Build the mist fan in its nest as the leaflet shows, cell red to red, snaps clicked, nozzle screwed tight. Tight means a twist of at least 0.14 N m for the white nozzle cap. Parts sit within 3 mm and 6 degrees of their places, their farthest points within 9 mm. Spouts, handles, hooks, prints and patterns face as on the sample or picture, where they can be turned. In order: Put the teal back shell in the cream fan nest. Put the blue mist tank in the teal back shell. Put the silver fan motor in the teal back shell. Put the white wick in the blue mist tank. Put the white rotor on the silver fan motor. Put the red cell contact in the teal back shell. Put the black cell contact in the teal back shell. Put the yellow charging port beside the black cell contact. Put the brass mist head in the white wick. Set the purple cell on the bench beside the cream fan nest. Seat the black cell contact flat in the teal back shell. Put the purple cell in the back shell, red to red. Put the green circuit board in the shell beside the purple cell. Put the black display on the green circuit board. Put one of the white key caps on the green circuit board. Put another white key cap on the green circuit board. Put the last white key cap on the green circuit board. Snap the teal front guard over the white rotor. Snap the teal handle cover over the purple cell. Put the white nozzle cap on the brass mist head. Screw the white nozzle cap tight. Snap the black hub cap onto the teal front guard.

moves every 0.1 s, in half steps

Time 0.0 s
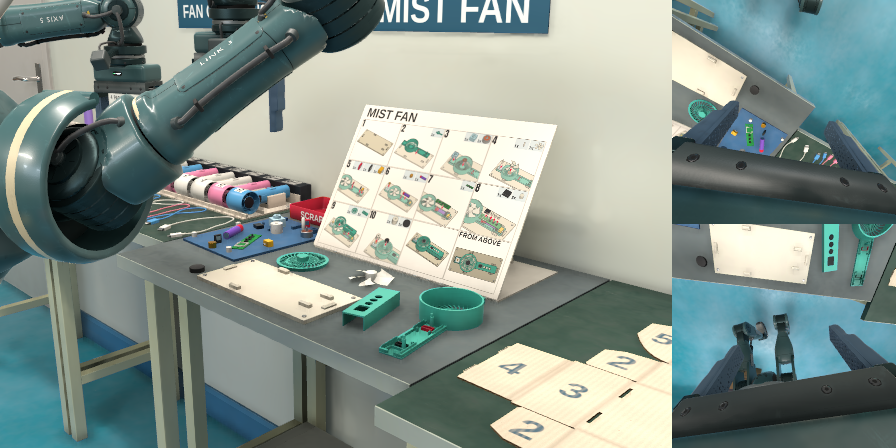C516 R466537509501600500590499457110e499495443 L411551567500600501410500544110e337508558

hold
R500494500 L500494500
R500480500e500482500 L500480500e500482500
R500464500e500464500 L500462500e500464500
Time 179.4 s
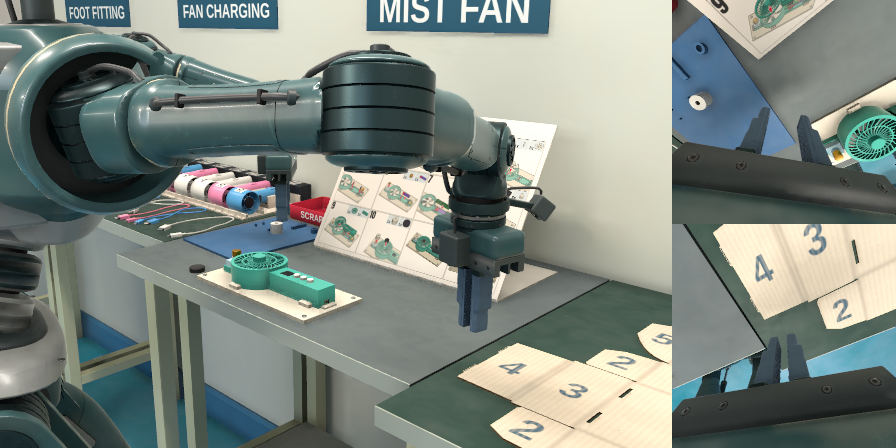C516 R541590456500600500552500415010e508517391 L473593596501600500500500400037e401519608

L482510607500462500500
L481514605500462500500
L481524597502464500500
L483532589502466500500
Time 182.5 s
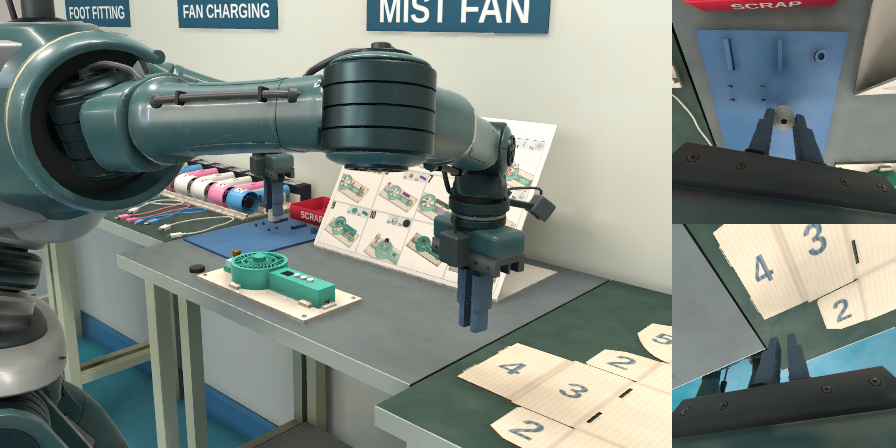C516 R541590456500600500552500415010e508517391 L467599623501600501549500413025e395522609

L481464409498466502500
L479480401498466502500
L479488399498468500500e488486498
L479496399500468500500e496488498
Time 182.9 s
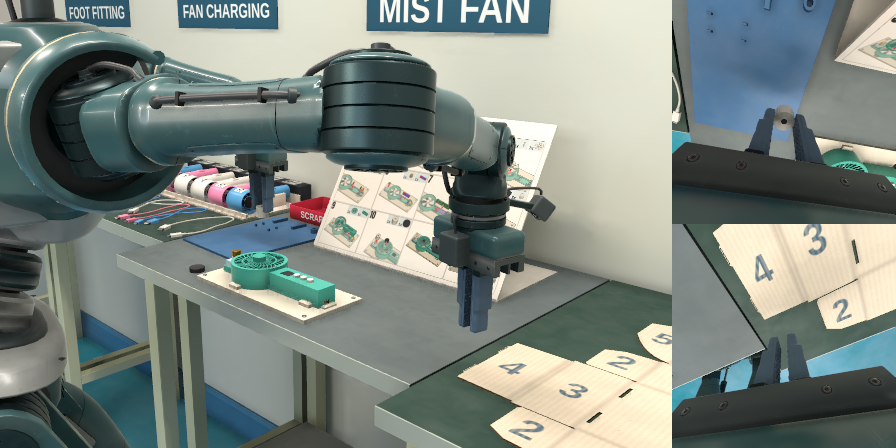C516 R541590456500600500552500415010e508517391 L463592604500600501568500427025e389519609

L479500399500466500500
L481502399498466500500
L481504399498468500500
L481508403498468502500
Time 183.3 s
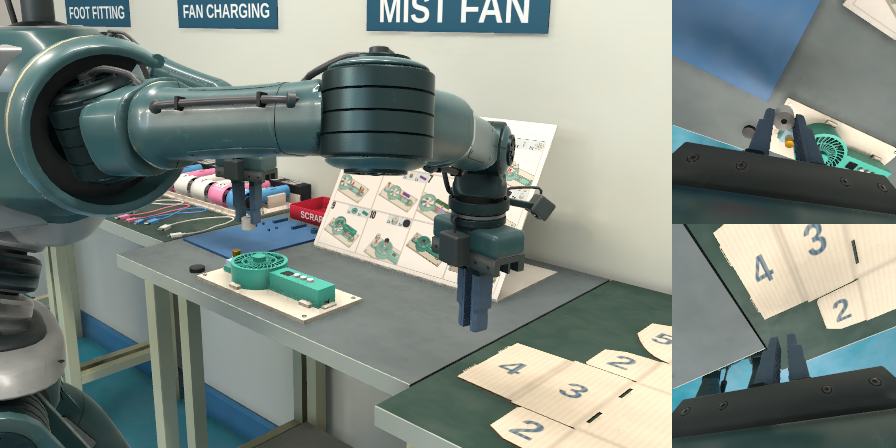C516 R541590456500600500552500415010e508518391 L458592579501600501586500448025e391518609

L481512413500470500500
L486516434500478500500
L493518460498486500500
L497512484498492500500
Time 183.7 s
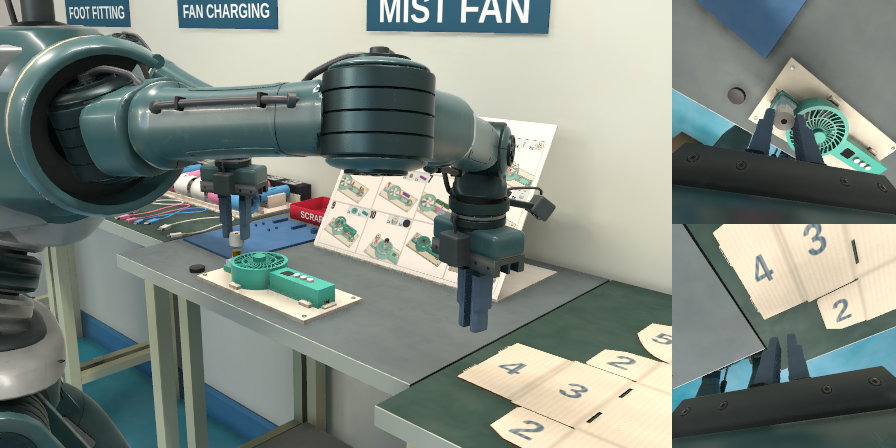C516 R541590456500600500552500415010e508518391 L455595564500600501593500463025e398519609

hold
hold
hold
L500502502
L500504502
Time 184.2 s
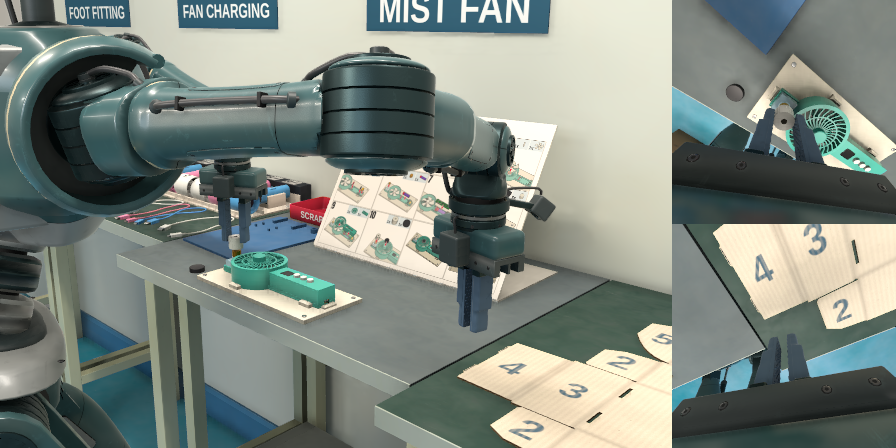C516 R541590456500600500552500415010e508518391 L455595564501600500593500465025e398519609

L500508502
L500510500
L500510500
L500510500
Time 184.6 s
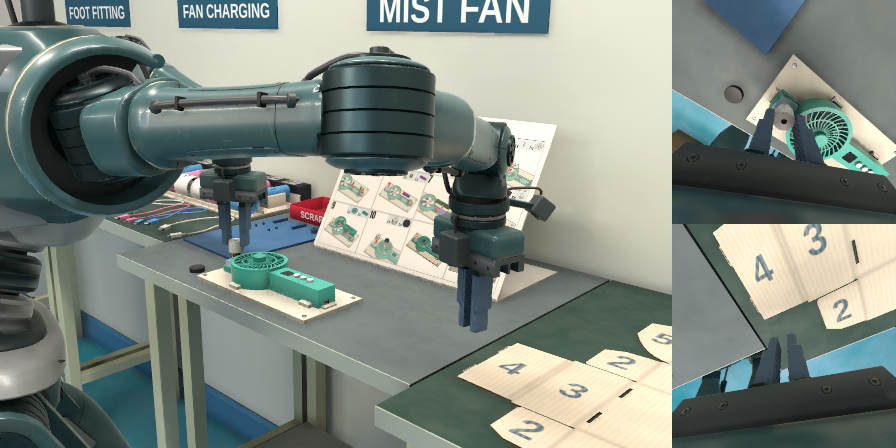C516 R541590456500600500552500415010e508518391 L455597564501600500593500465025e398520609

L500512500
L500512498
L500510498
L500508500
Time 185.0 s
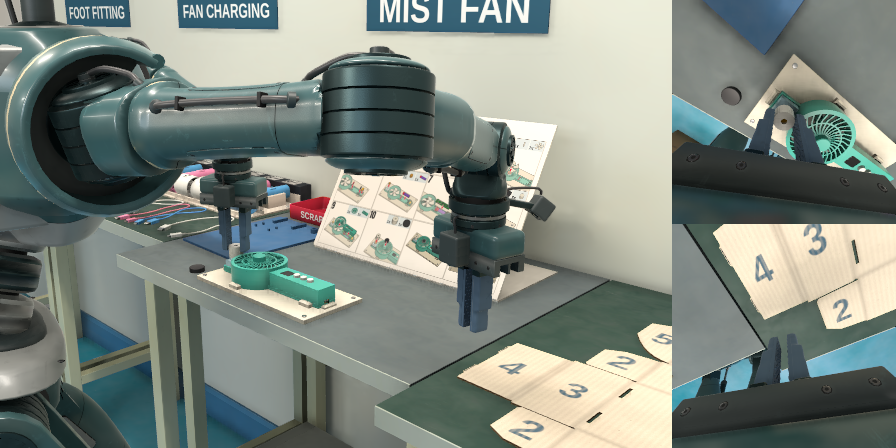C516 R541590456500600500552500415010e508518391 L455600564501600500594500465025e399521609

hold
L500504500
hold
hold
L500504500500516500500e506494498
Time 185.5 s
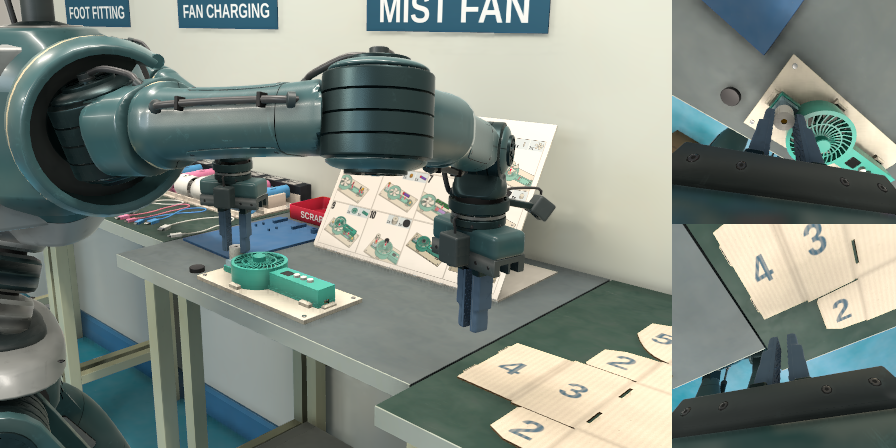C516 R541590456500600500552500415010e508518391 L455600564501600500594500465025e399521609

L500504500500538500500
L500504500500568500500
L500504500500592500500
L500504500500604500500e502492500
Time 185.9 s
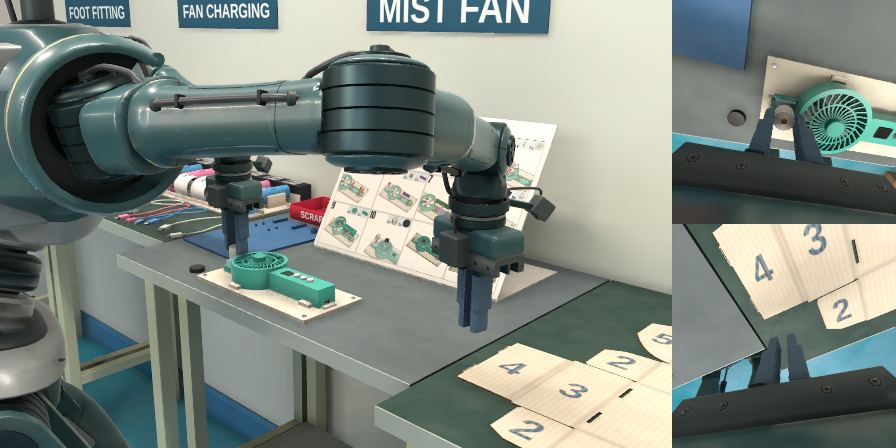C516 R541590456500600500552500415010e508517391 L455600564501600501568500427025e399520609

L500504500500608500500
L500504500500610500500
L500502500500608500500
L500502500500608500500e504492498
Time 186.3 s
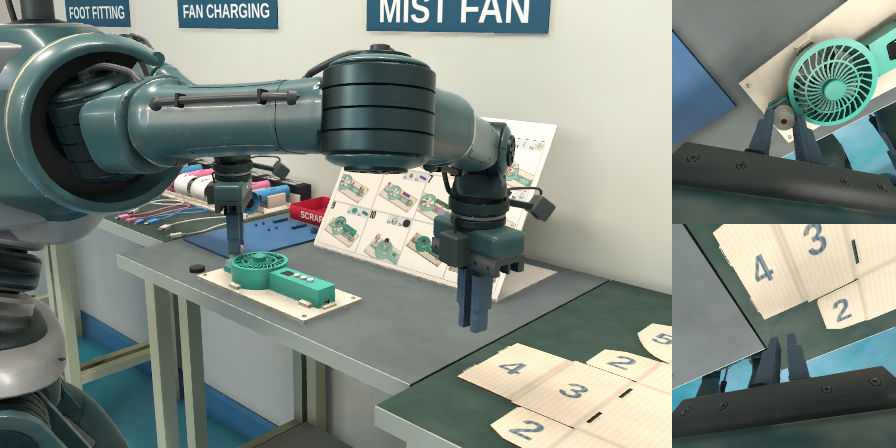C516 R541590456500600500552500415010e508517391 L455600564501600500495501400025e400519608

L500502500500604500500
L500502500500578500500
L500502500500552500500
L500502500500538500500
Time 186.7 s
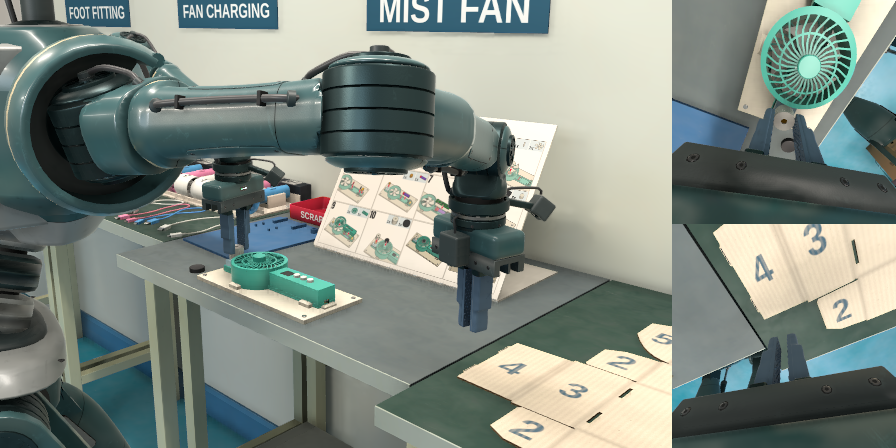C516 R541590456500600500552500415010e508518391 L455600564500600501438501421025e400518608

L500502500500536500500
L500502500500536500500
L500502500500542500500e502492500
L500502500500566500500
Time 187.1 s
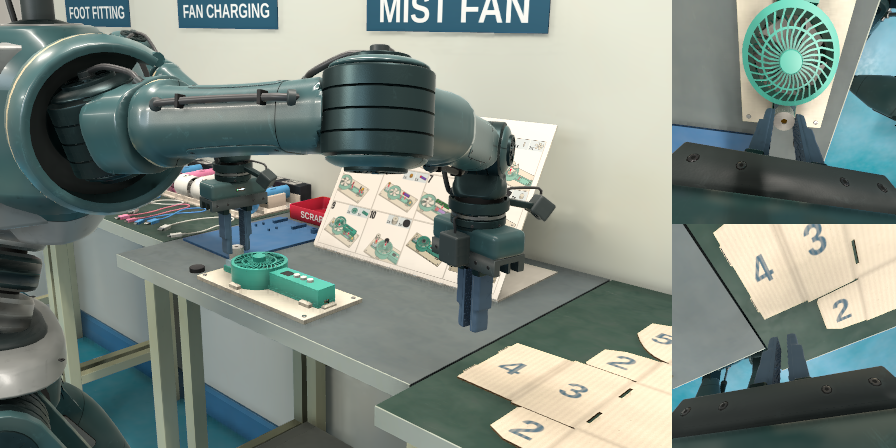C516 R541590456500600500552500415010e508517391 L455600564501600501417501445025e400518608

L500502500500590500500
L500502500500604500500
L500502500500608500500e504492498
L500502500500606500500
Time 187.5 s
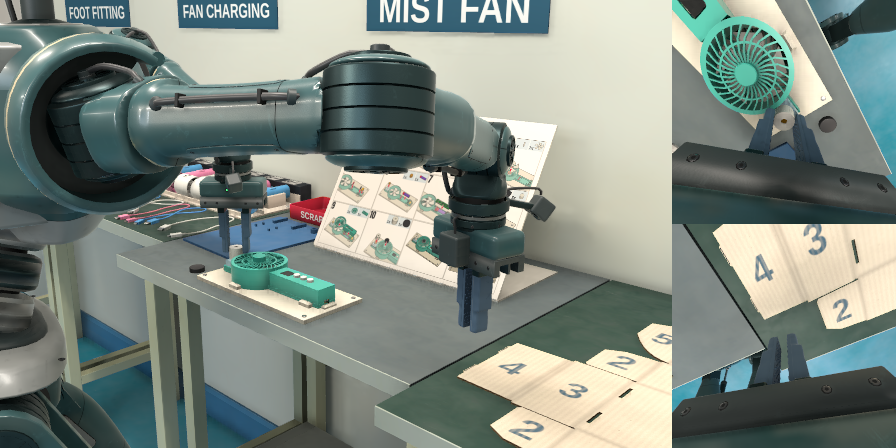C516 R541590456500600500552500415010e508517391 L455600564501600501400501508025e401517608

L500502500500606500500
L500502500500608500500e504494498
L500502500500602500500
L500502500500578500500
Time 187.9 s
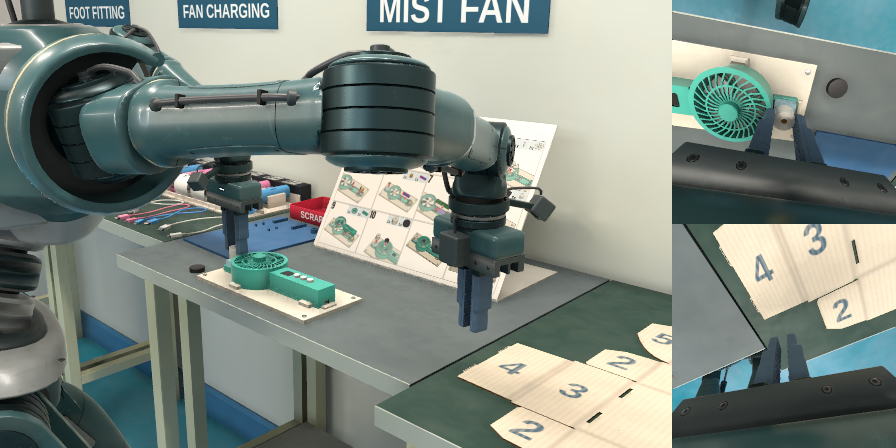C516 R541590456500600500552500415010e508517391 L455600564501600501435500576025e401515608

L500502500500550500500
L500502500500538500500
L500502500500536500500
L500502500500534500500
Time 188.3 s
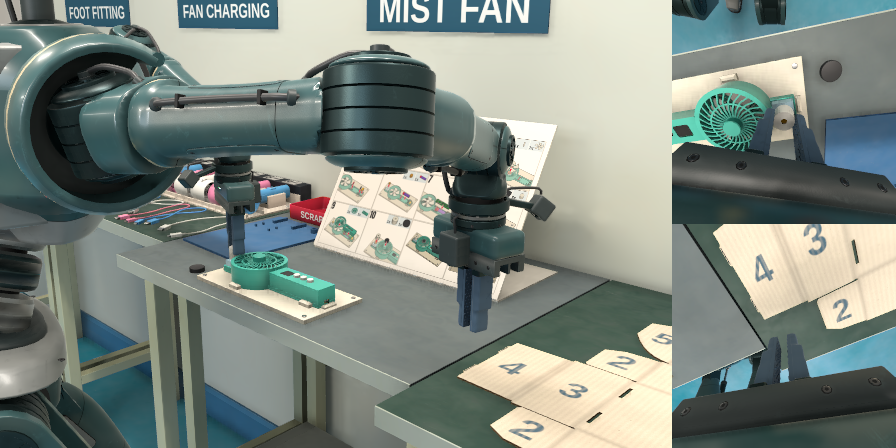C516 R541590456500600500552500415010e508517391 L455600564501600501467500594025e401515608

L500502500500538500500e504494498
L500502500500564500500
L500500500500586500500
L500500500500576500500
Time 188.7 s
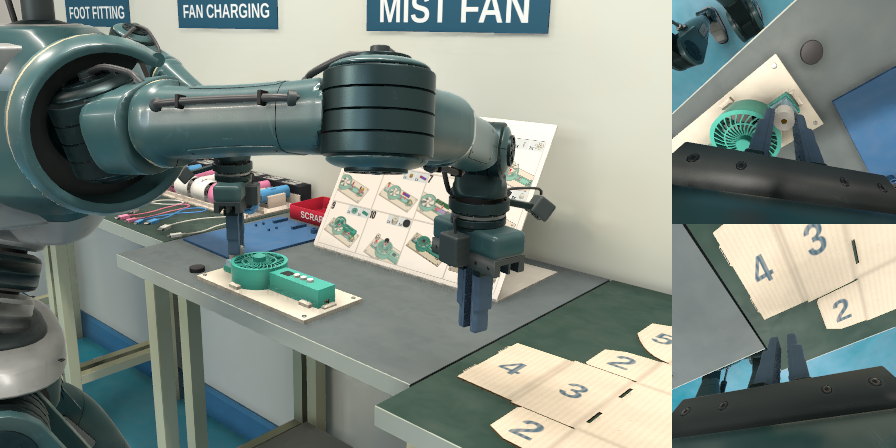C516 R541590456500600500552500415010e508517391 L455600564501600500516500599025e402514608

L500500500500552500500
L500500500500538500500
L500500500500534500500e504492498
L500500500500534500500
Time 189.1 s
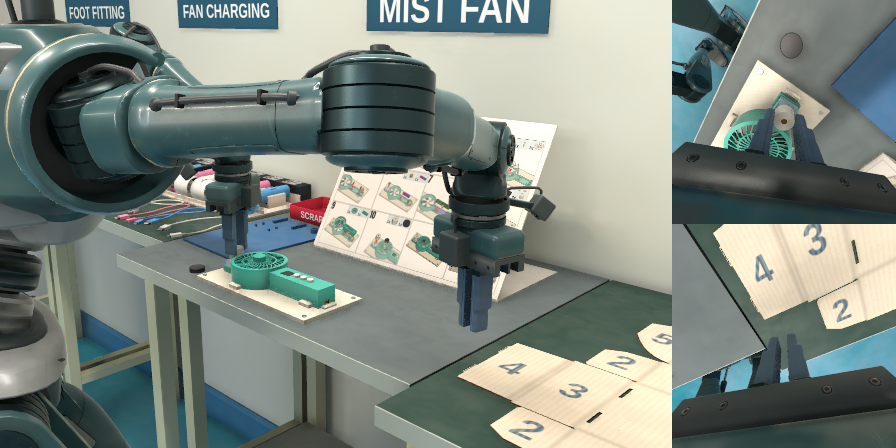C516 R541590456500600500552500415010e508517391 L455600564501600500544499590025e402514607

L500500500500534500510
L500500500500520500507
hold
hold
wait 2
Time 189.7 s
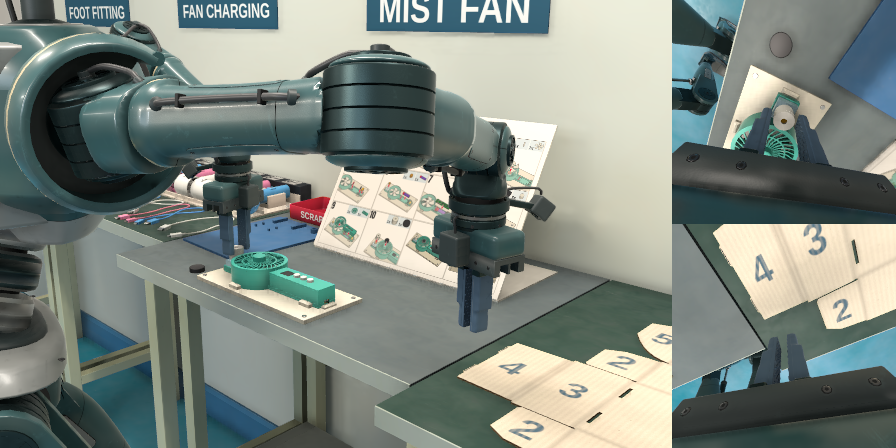C516 R541590456500600500552500415010e508517391 L455600564501600500554499584032e402513607

hold
hold
L500498500500484500500
L500498500500464500500
L500498500500432500500
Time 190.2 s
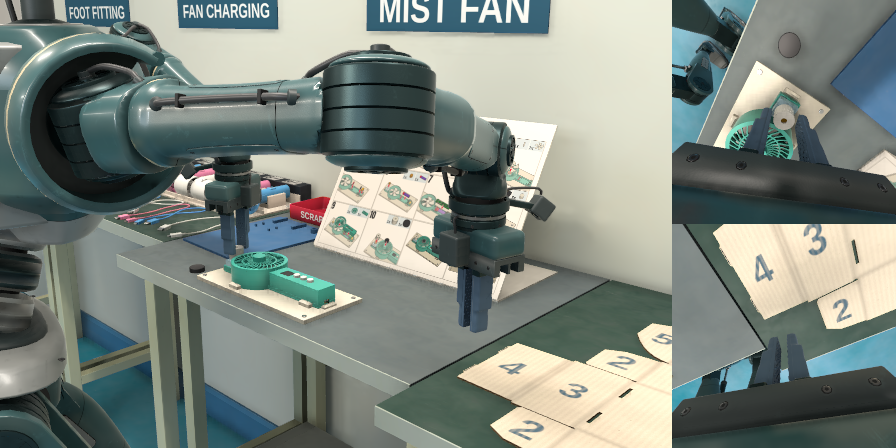C516 R541590456500600500552500415010e508517391 L455600564501600500537499593032e402514607

L500500500500404500500e500502500
L500500500500394500500
L500498500500390500500
L500500500500390500500e498504502
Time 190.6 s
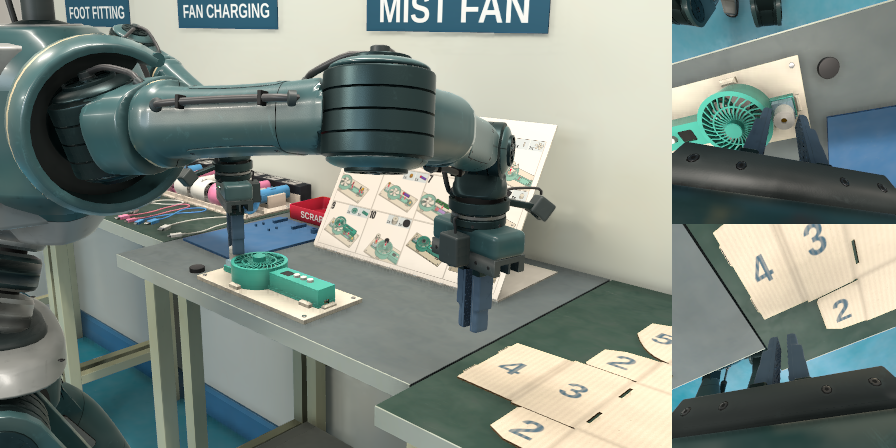C516 R541590456500600500552500415010e508517391 L455600564500600501460500592032e401515608

L500500500500388500500
L500500500500390500500
L500500500500388500500e496502502
L500500500500388498500
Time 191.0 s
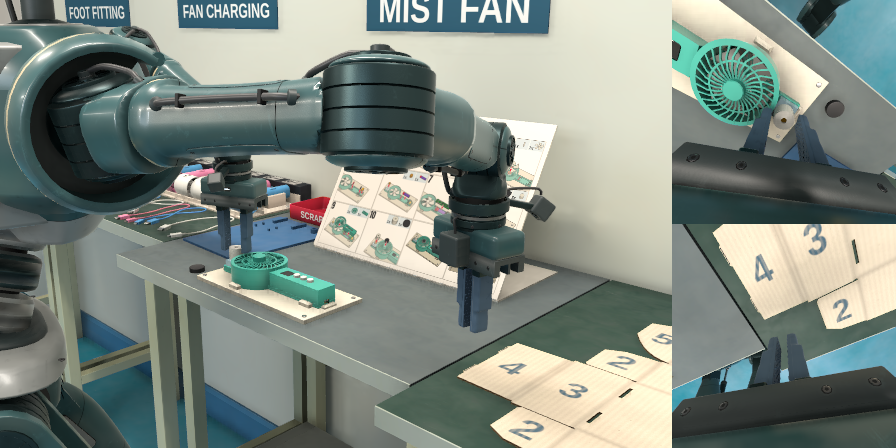C516 R541590456500600500552500415010e508517391 L455600564500600501409500542032e401516608

L500500500500390498500
L500500500500390500500e498502502
L500500500498390500500
L500500500500390500500
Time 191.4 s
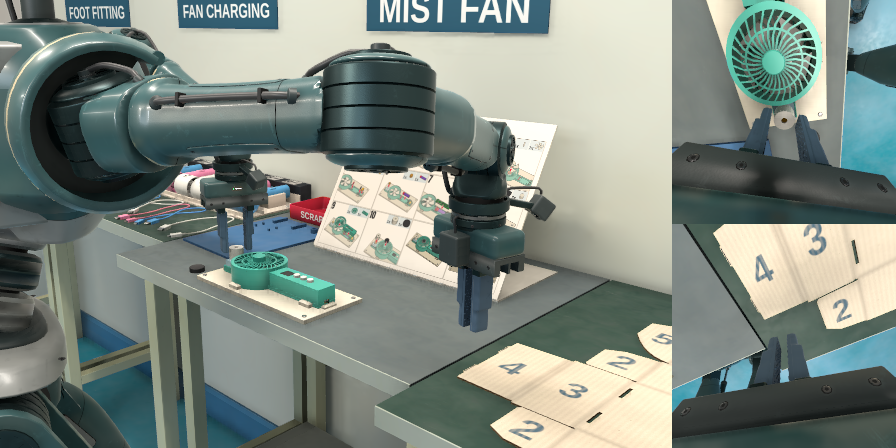C516 R541590456500600500552500415010e508517391 L455600564501600500412501453032e401517608

L500502500500390500500e500504500
L500500500500390500500
L500500500500390500500
L500500500500388500500e500504500
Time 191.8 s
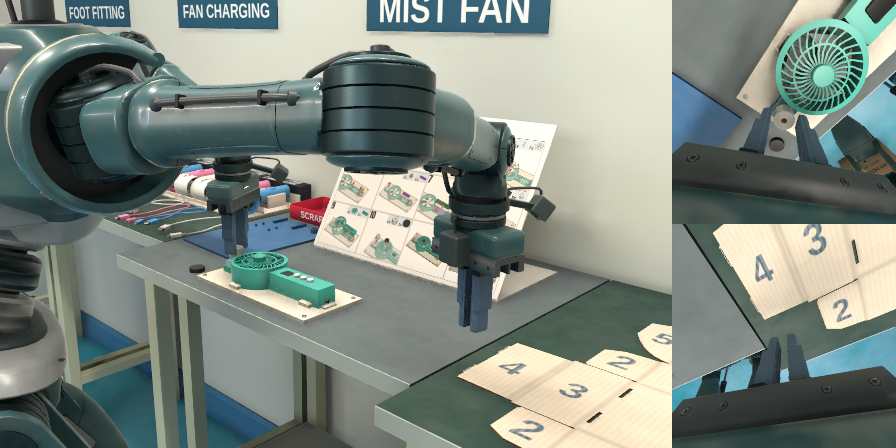C516 R541590456500600500552500415010e508517391 L455600564500600500475501403032e400518608

L500500500500388500500
L500500500500390500500
L500500500500390500500
L500500500500390500500e496502502
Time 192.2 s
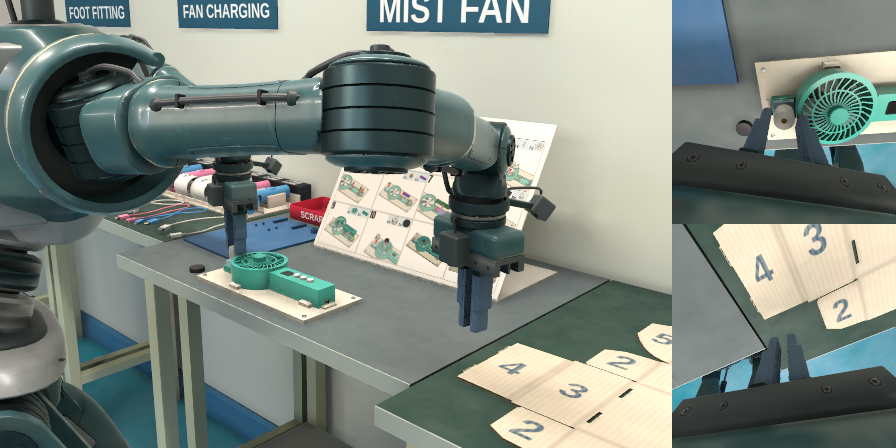C516 R541590456500600500552500415010e508517391 L455600564500600500545500411032e399520609

L500500500500390500500
L500500500500388500500
L500500500500390500500e500502500
L500500500500388500500
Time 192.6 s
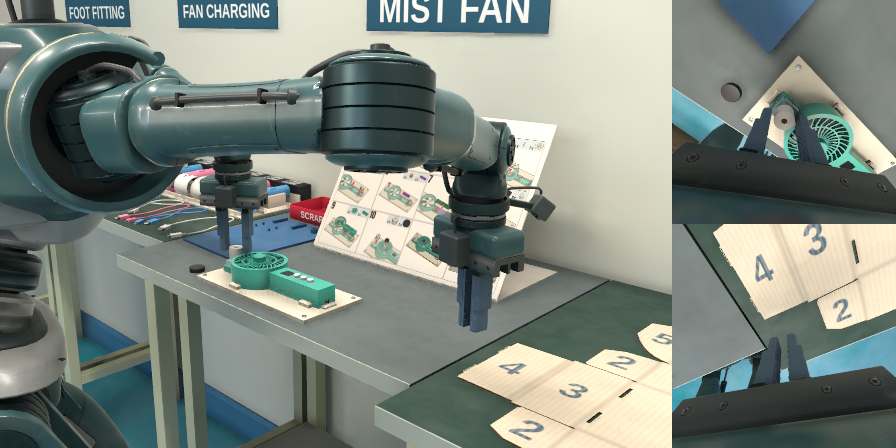C516 R541590456500600500552500415010e508517391 L455600564500600500598500482032e399521609

L500500500502388500500
L500502500500390500500
L500500500500400500500e500500500
L500500500500434500500
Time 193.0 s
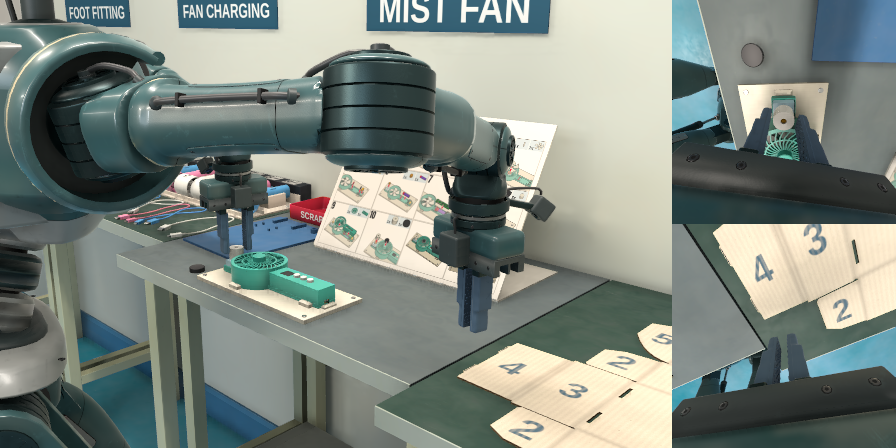C516 R541590456500600499552500415010e508517391 L455600564500600500587499550032e399522609

hold
hold
L500500500500500500488
hold
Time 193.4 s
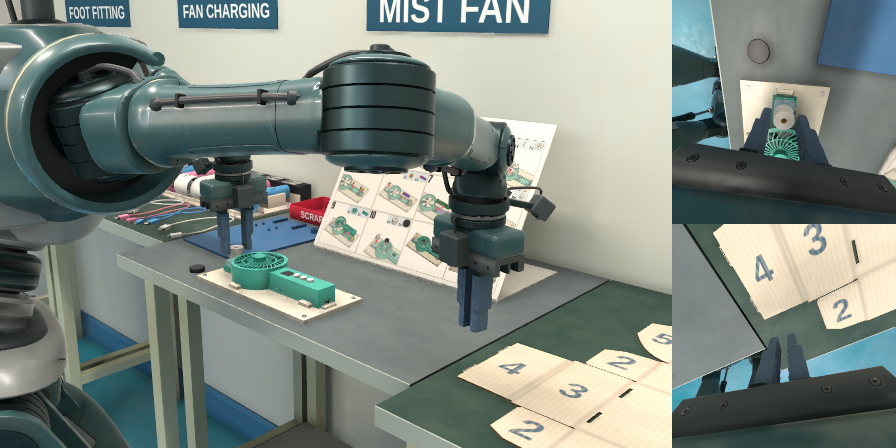C516 R541590456500600500552500415010e508517391 L455600564501600500581499559028e399522609

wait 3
L500500500500500500495
hold
hold
L500502500500518500500
L500504500500538500500
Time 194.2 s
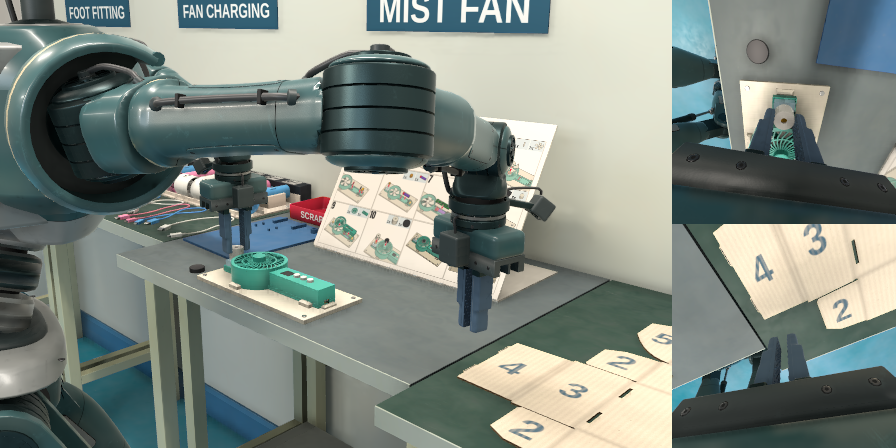C516 R541590456500600500552500415010e508517391 L455600564501600501584499555024e399522609

L500504500500568500500
L500504500500596500500
L500504500500608500500e502490500
L500504500500610500500
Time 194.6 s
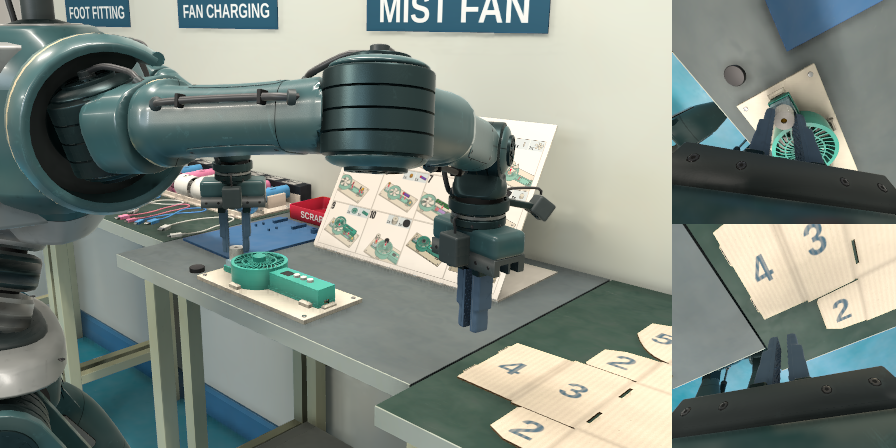C516 R541590456500600500552500415010e508517391 L455600564501600500600499495024e399521609

L500504500500610500500
L500504500500612500500
L500504500500612500500e502492500
L500502500500608500500
